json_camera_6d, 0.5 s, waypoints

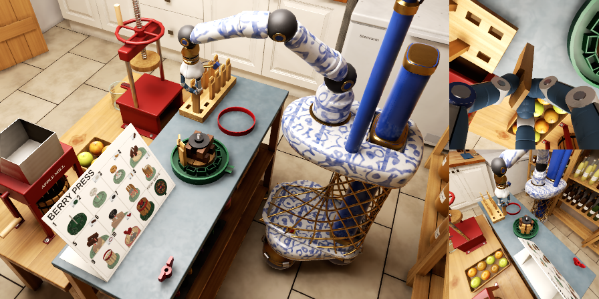R -117 -235 1496, 2 60 80, -44 73 -53, 5, tips 0 -13 146, 6 6 145, -7 6 144. Base. Camera 1164, 1 -67 -74
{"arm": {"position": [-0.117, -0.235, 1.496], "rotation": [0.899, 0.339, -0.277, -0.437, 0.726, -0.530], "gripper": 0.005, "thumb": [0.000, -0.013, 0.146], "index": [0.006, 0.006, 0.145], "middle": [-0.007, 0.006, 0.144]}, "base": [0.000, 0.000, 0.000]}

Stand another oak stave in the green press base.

{"arm": {"position": [-0.142, -0.156, 1.440], "rotation": [0.854, -0.370, 0.366, 0.515, 0.704, -0.489], "gripper": 0.000, "thumb": [0.000, -0.004, 0.142], "index": [-0.001, 0.000, 0.140], "middle": [-0.003, 0.001, 0.141]}, "base": [0.000, 0.000, 0.000]}
